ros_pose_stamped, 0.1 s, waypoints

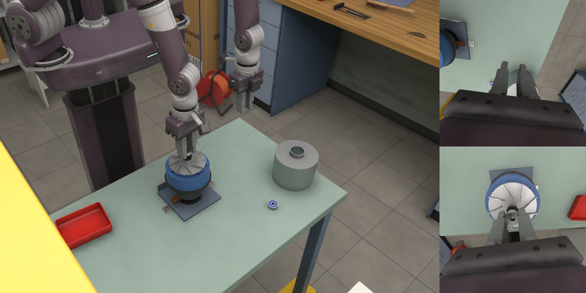R 390 10 188, -1 0 -100, 12 -99 0, 24. L 358 248 211, 0 0 -100, 0 100 0, 21. Base. Camera 1041 -425 886, -57 49 -66, 64 77 2
right_pose: {position: {x: 0.3896, y: 0.0100, z: 0.1881}, orientation: {x: 0.998, y: 0.059, z: -0.004, w: 0.002}}
right_gripper: {position: 0.0240}
left_pose: {position: {x: 0.3579, y: 0.2482, z: 0.2111}, orientation: {x: -0.001, y: 1.000, z: 0.001, w: 0.000}}
left_gripper: {position: 0.0206}
base: {forward: 0.0000, left: 0.0000, turn_left: 0.000}

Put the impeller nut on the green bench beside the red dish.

right_pose: {position: {x: 0.3901, y: 0.0102, z: 0.1880}, orientation: {x: 0.987, y: 0.162, z: -0.004, w: 0.003}}
right_gripper: {position: 0.0352}
left_pose: {position: {x: 0.3579, y: 0.2483, z: 0.2111}, orientation: {x: 0.000, y: 1.000, z: 0.000, w: 0.000}}
base: {forward: -0.0003, left: -0.0002, turn_left: 0.000}
